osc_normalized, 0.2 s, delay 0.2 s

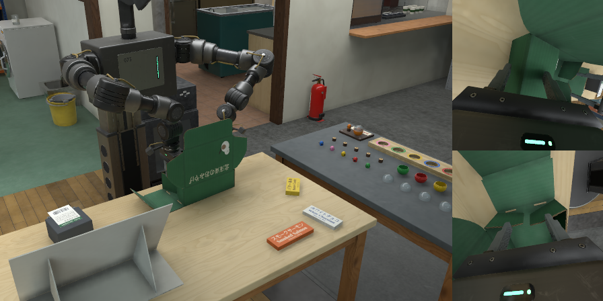R 454 -95 89, 0 0 -100, -100 10 0, 69. L 487 132 90, 38 -46 -80, -7 -88 47, 65. Base. Camera 1660 -911 916, -66 60 -44, 67 74 0

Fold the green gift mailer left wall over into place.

[0.000, 0.000, 0.000, 0.000, 0.000, 0.000, -0.27, -0.004, -0.012, -0.073, 0.169, -0.019, -0.001, -0.08, 0.000, 0.000, 0.000]
